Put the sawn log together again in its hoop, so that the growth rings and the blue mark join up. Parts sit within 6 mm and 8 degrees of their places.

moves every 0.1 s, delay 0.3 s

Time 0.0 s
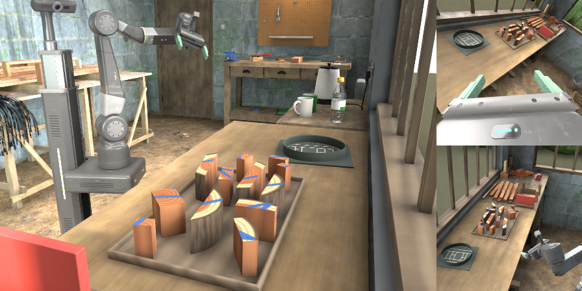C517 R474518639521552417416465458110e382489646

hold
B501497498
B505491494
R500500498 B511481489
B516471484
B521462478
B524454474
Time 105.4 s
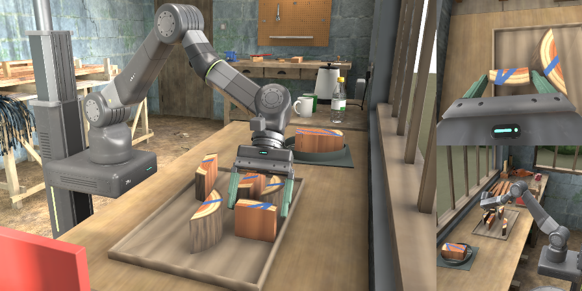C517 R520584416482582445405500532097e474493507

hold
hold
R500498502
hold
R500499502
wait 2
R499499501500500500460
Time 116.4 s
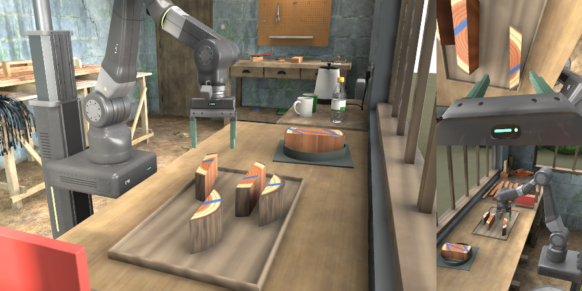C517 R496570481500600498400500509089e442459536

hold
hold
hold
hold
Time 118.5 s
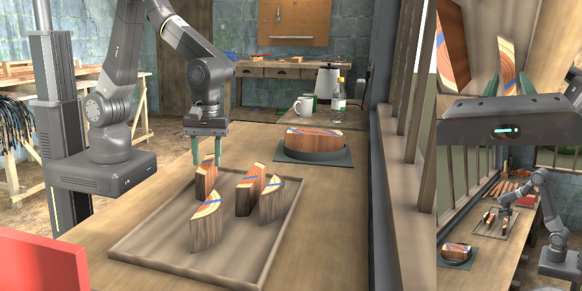C517 R493581478500600500401500515045e446462530

hold
R500499501500500500460
R500499501500500500460
R499500501500500500460
hold
R499499500499500500460
R500499501499500500473
R500499501
hold
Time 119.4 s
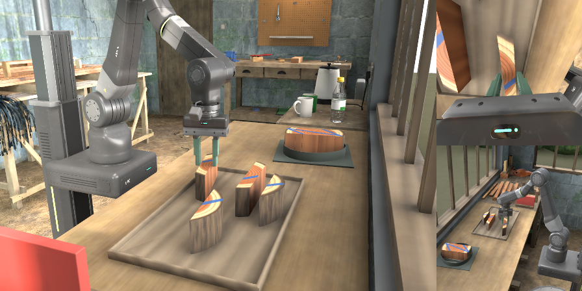C517 R493581478500600501401500515027e446462530

R499494500
R499484500
R499472501
R499461501
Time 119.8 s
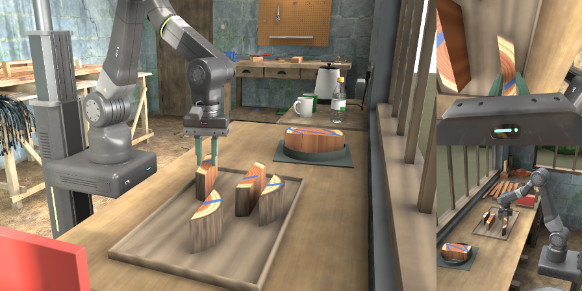C517 R493581478500600500401500515027e446462531

R502457503500501500500
R506459506500503500500
R512466513500507500500
R520475522500511500500
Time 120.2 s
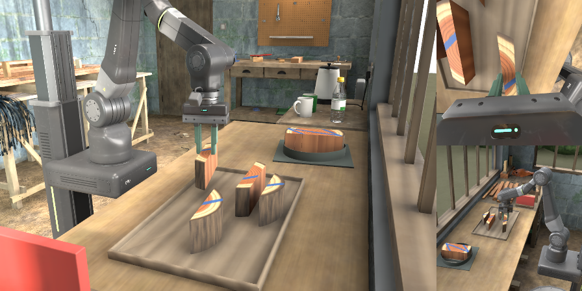C517 R493571478500600500401500515027e441460534

R528484530500514500500
R534492535500517500500
R537497537500519500500
R537498537500519499500
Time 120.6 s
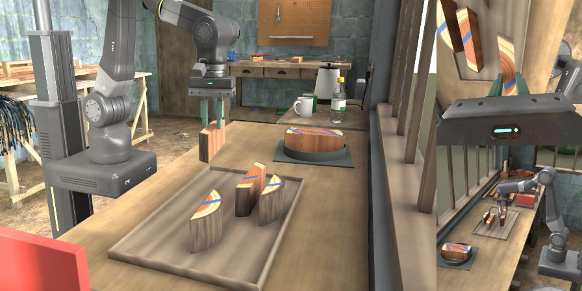C517 R498556483500600500403500525027e437457539

R537499537501519499500
R537499538501519499500
R537499538500519500500
R536499538500519500500
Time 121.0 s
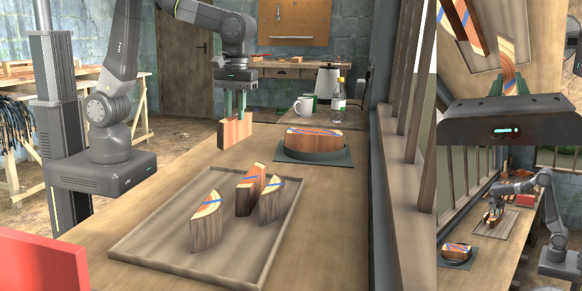C517 R513554498500600499413500550027e442458544

R536499537500520500500
R536499537500520499500
R537499537500519499500
R537499537501519500500
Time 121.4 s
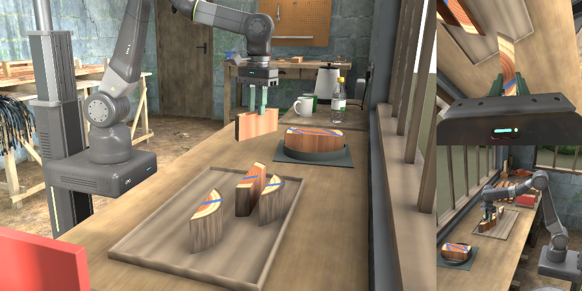C517 R529554514499600500431500572027e451461548

R537499537501519500500
R536499537500519499500
R536499537500519499500
R536498537500519500500
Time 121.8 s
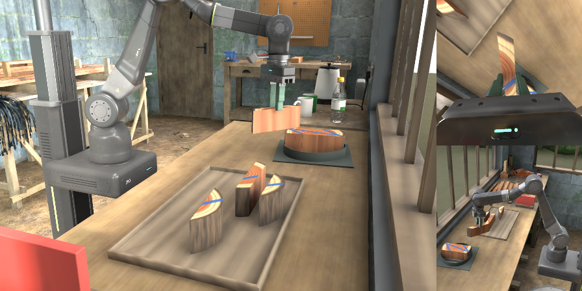C517 R546554530499600500454500589027e461466554

R536501536500519500500
R536505536500519499500
R535507536500519499500
R534506534501518499500
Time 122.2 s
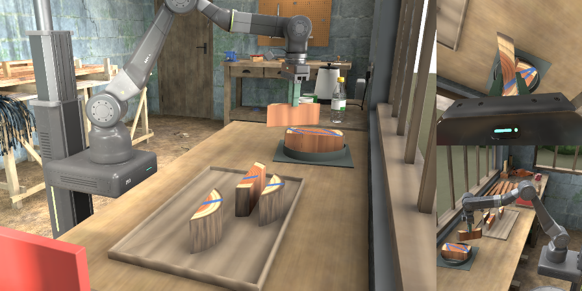C517 R562554546499600500481500598027e473474560

R530506530501515500500
R524505524500513500500
R516504517500509499500
R510502511500506499500
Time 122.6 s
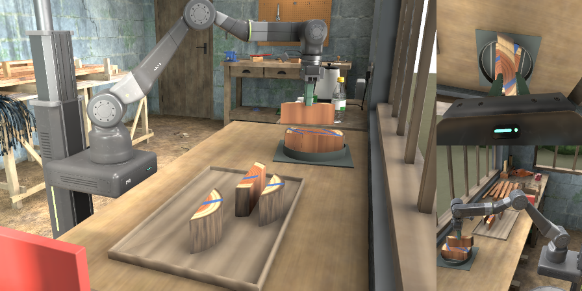C517 R577557562500600500509500600027e485486568

R505501505
R501500502500501500500
hold
hold
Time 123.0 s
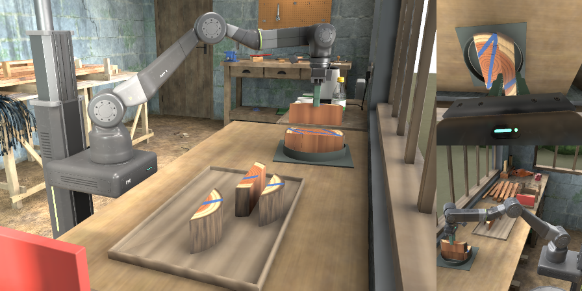C517 R585559570500600500523500597027e493496572

hold
R499499499
hold
R498499498
R498498497
hold
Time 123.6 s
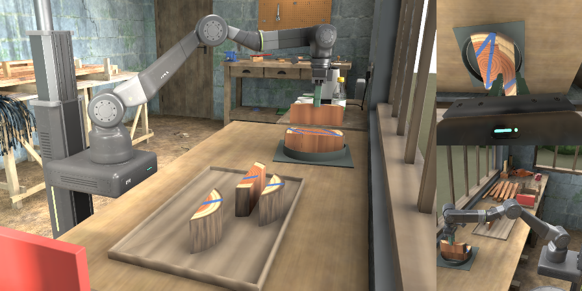C517 R586560571500600500524500597027e493497572

hold
hold
R499503500
R499508500
R499514500
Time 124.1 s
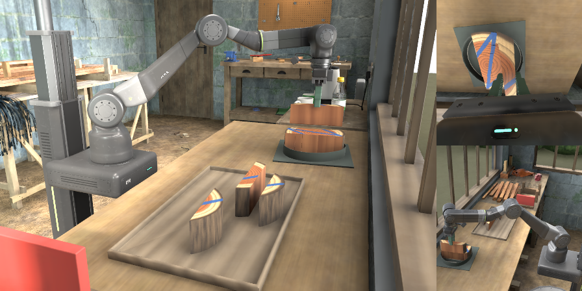C517 R586560570500600500524500597027e493497572

R499517499
R498517498
R498515497
R498511498
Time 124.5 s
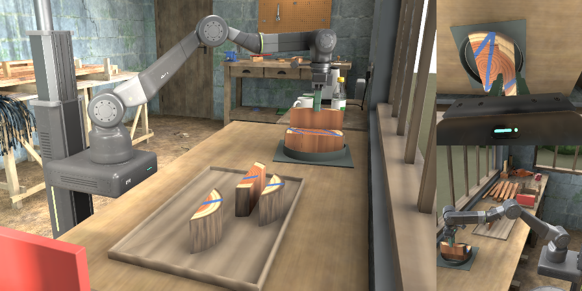C517 R586566570500600500524500597027e494498572

R498509498
R498508499
R498508499
R499509499
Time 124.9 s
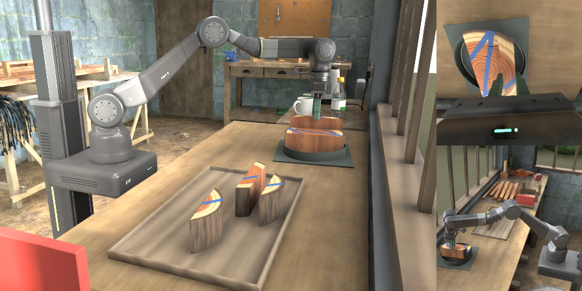C517 R586571570500600500524500597027e494498572

R499509499
R499509499
R498506499
R498504500
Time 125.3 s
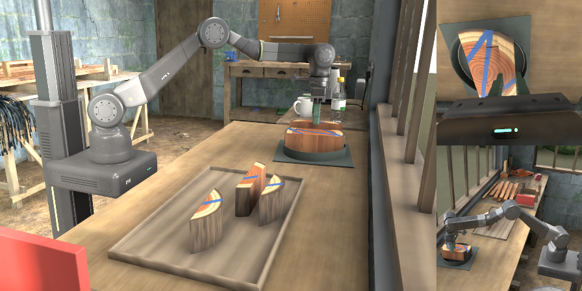C517 R586576569500600500524500597027e495499572

R499502500
hold
R499499499
hold
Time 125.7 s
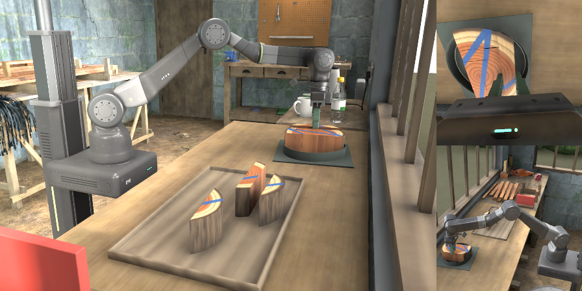C517 R586579569500600500524500597027e495500572

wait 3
R498498500
R498497500
hold
hold
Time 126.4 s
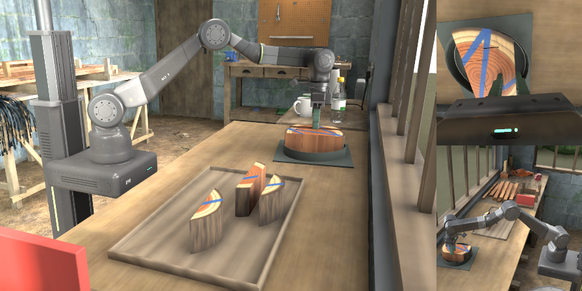C517 R586579569500600500524500597027e495500572

hold
R499499500501500500510
R499499500501500500508
R498499499500500500500
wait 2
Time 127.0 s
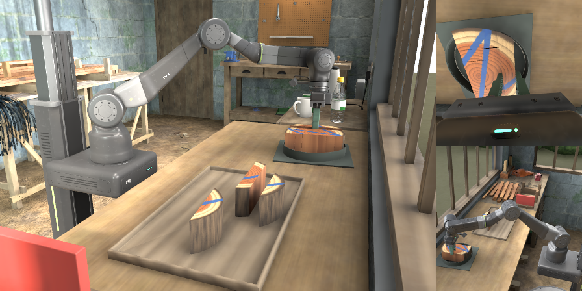C517 R586579570500600500524500597027e495500572

R499499500
R499493500
R499483500
R497476497500499500500
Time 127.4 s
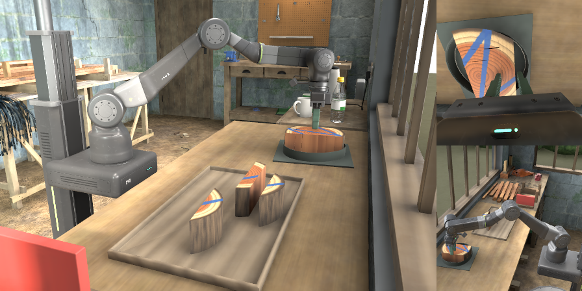C517 R586579569500600500524500597035e495499572

R494476492500497500500
R489482482500494500500
R483491471500490500500
R477497461500486500500
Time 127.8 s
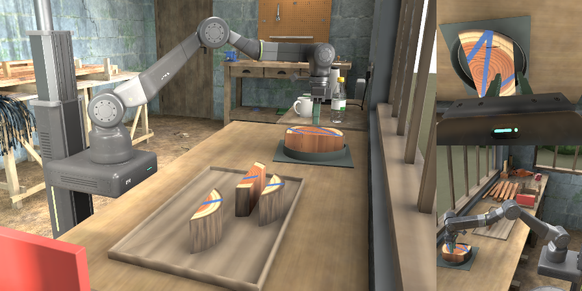C517 R586573569500600500524500597035e494498572

R473499455500483500500
R471498452500481500500
R471498451500481500500
R470499450500482500500
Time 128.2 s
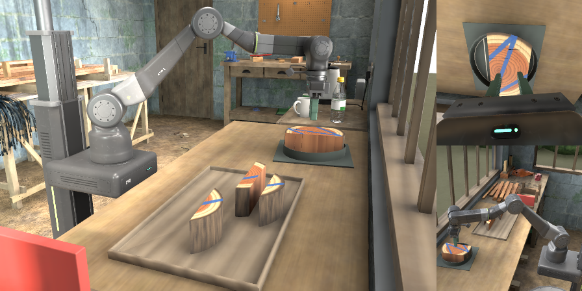C517 R579569558500600500510500600035e489490566

R470500450500482500500
R471499451500481500500
R471499451500481500500
R471499451499481500500
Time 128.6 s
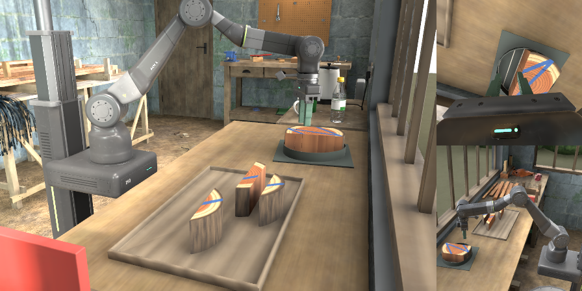C517 R567569537500600501482500598035e481481556

R470499451499481500500
R471499451500482500500
R471499451500482500500
R471499451499481500500
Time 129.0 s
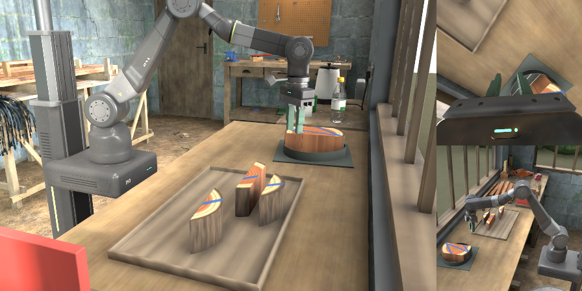C517 R555569516500600501456500590035e475476546

R471499451499481500500
R471500451500481500500
R471501452500481500500
R472502453499482500500
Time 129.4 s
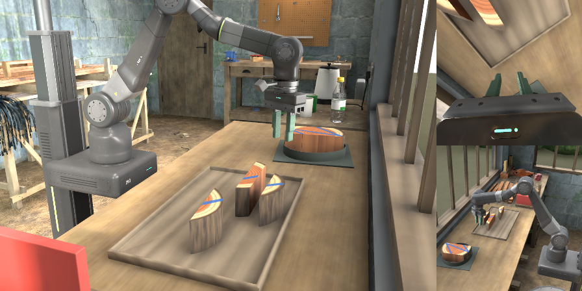C517 R543569495500600501433500574035e469474537

R473502455499483500500
R476502460499485500500
R480501468500488500500
R486501477500491500500
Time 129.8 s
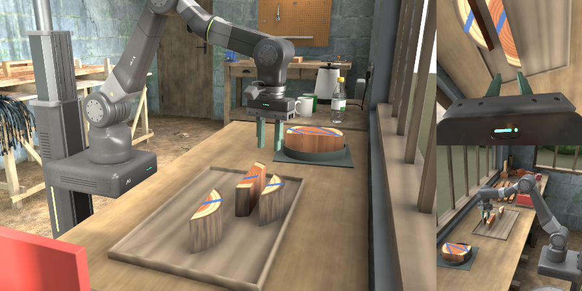C517 R531570474500600501415500553035e465474527

R491501486499494500500
R495501493499497501500
hold
R499499500500500500500
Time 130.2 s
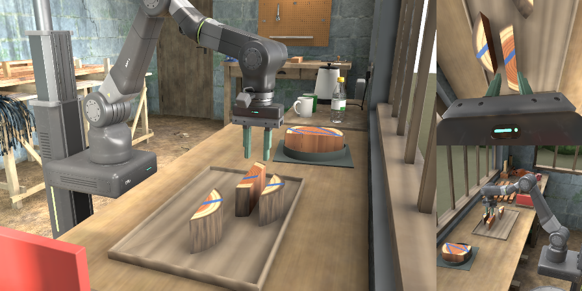C517 R523571459500600501407500536035e463476520

hold
hold
hold
hold
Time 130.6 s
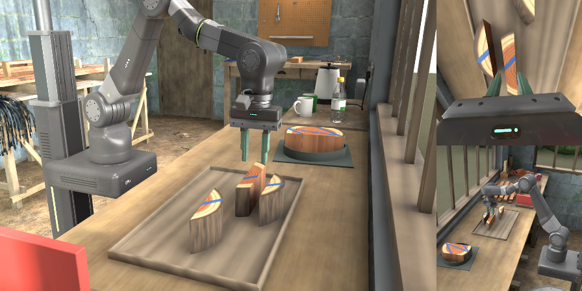C517 R522571457500600500406500534035e463476519

R500500502
R500500503
hold
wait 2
R499505501500500500512
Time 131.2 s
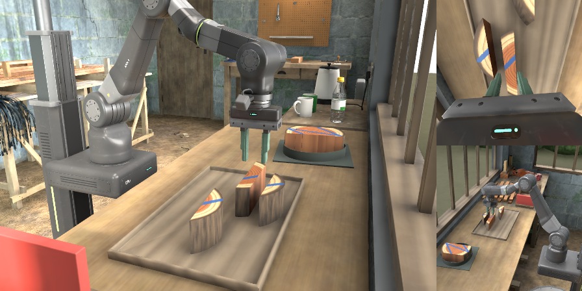C517 R522571458500600500406500534035e463476519

R498512501
R497515500
R497514500
R498512501
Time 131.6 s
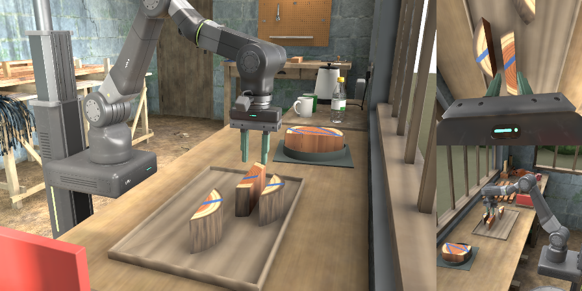C517 R522573458500600500406500534035e463476519

R499511501
R499507501
R499504501
R499501501
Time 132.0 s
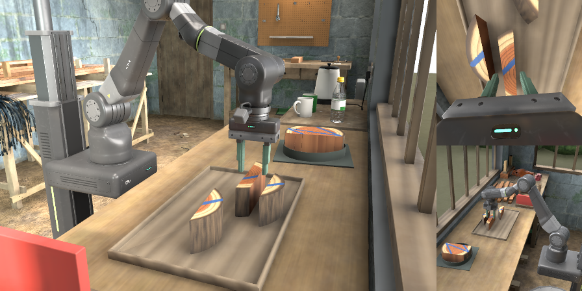C517 R521579457500600500406500534047e465478517

R500500501
hold
hold
R499499501500500500460
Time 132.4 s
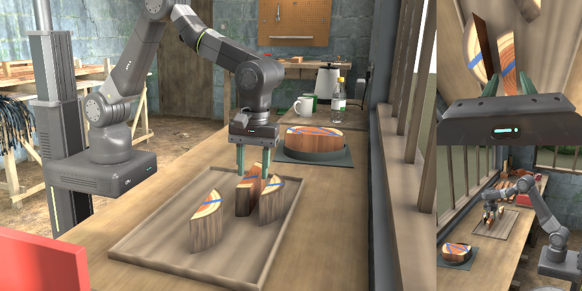C517 R521581458500600500406500534047e465478517

R499499501500500500460
R499499501500500500460
R499499501500500500461
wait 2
R499497501
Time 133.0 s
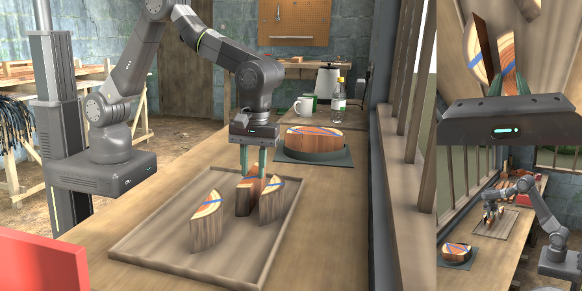C517 R521581458500600500406500534029e465478517

R500489501
R500478500
R499466501
R499459502
R503457506499502499500
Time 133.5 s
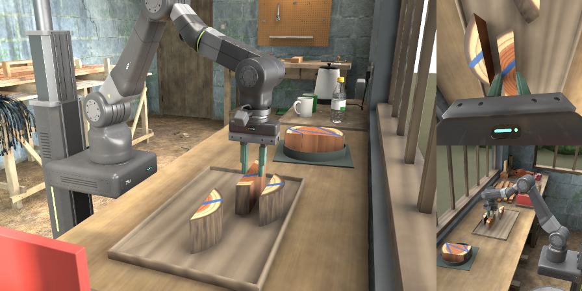C517 R521578458499600501406499534029e465478517

R507461511500505500500
R514469522500510500500
R521479531500515500500
R526488540500519500500
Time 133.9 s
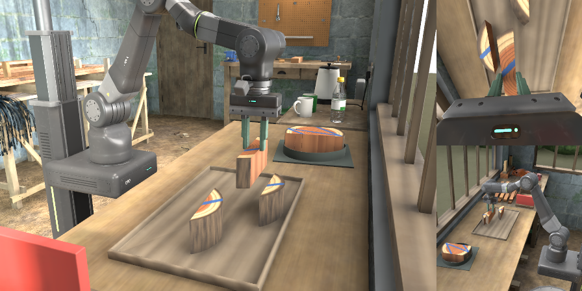C517 R522562459500600500407500536029e460474521

R529494545500522500500
R530498547500523500500
R530498547500523500500
R530499547500523500500
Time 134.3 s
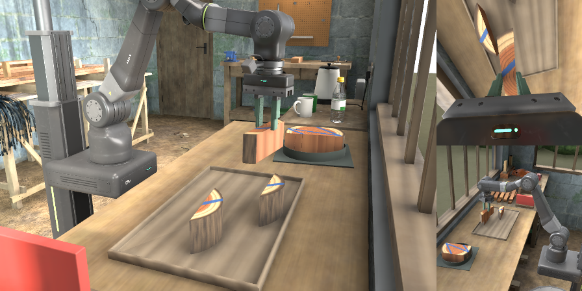C517 R532554473500600500418500557029e461471527

R530499547500523500500
R530499546500523499500
R530498546500523499500
R529499546500523500500
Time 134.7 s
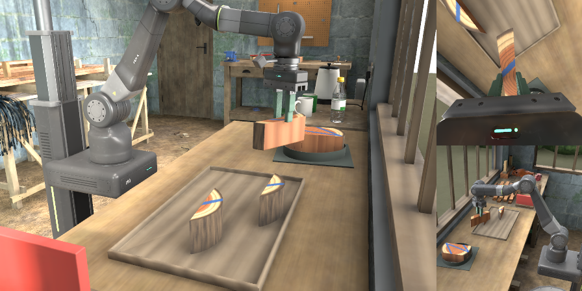C517 R545554493499600500442500581029e466472536

R530499546501523500500
R530502546501523499500
R529506546500523499500
R528507544500522500500
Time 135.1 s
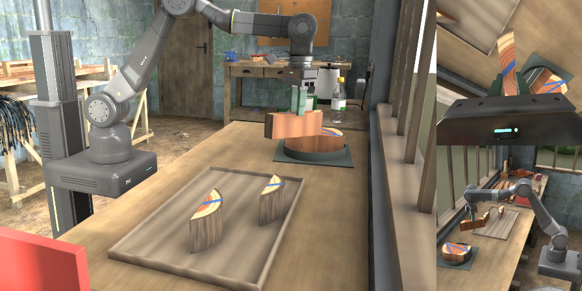C517 R560554515500600500476500597029e475476546

R527506541500520500500
R522505534500517500500
R516505527500514499500
R510503517501509499500
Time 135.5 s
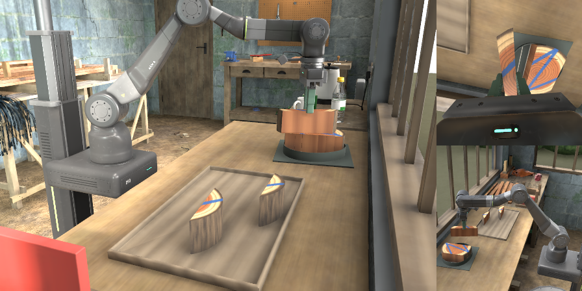C517 R571557532500600500505500600029e481481553

R506501510501505500500
R502500504500503500500
hold
hold
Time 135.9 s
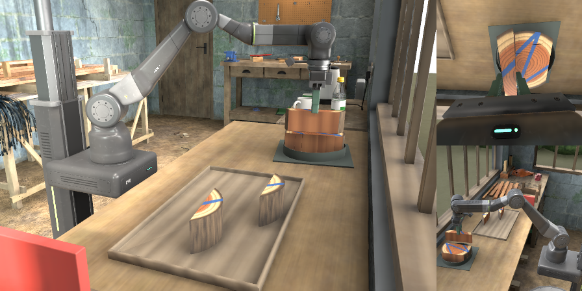C517 R578559543500600500523500597029e487488559

hold
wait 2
R498499499
R498499498
hold
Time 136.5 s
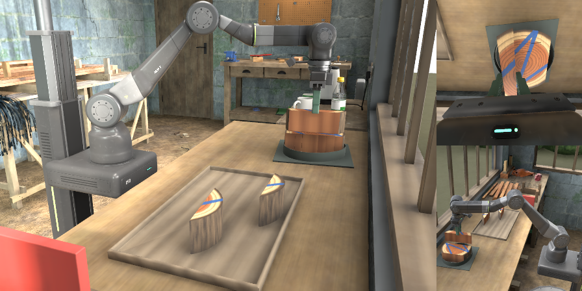C517 R578560543500600500525500597029e487488559

hold
hold
R499502500
R499507500
R498514500
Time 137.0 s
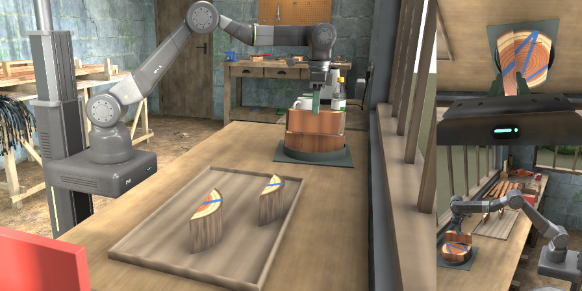C517 R578560543500600500525500597029e487488559

R499517500
R499517500
R499515501
R499512501
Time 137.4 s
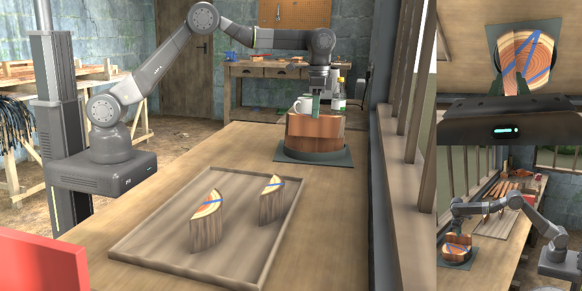C517 R578564543500600500525500597029e488488559

R499509501
R499508501
R499508500
R499509500
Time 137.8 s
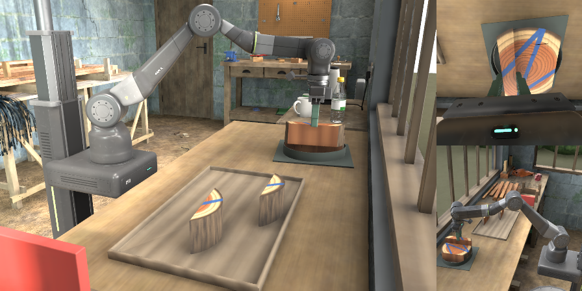C517 R578571543500600500525500597029e489490559

R498510499
R498508500
R499506499
R499504500
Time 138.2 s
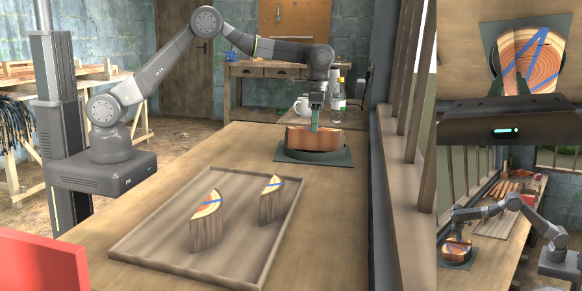C517 R578576543500600500525500597029e490491559

R499503500
hold
hold
hold
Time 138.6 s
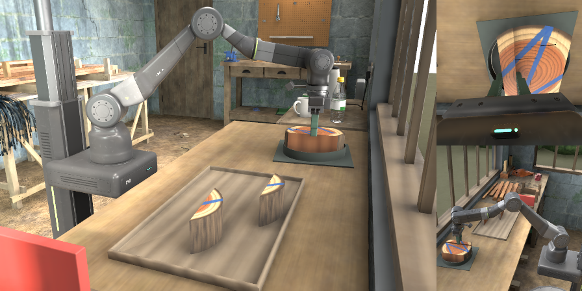C517 R578579543500600500525500597029e491492559

R498499499500500500510
R498499499500500500508
hold
hold
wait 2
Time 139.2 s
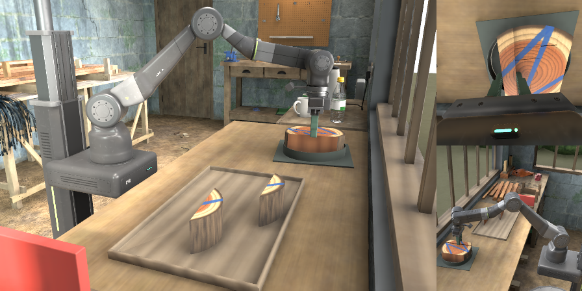C517 R578579543500600500525500597039e491492559

R499494500
R499483500
R497476497500499500500
R494475492500497500500
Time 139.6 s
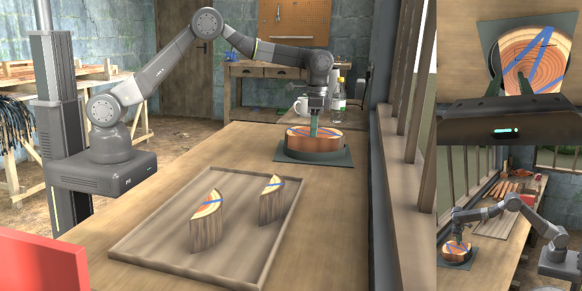C517 R578579543500600500525500597037e491492559

R489481483500494500500
R483491473501491500500
R476497463501488500500
R472499457500486500500
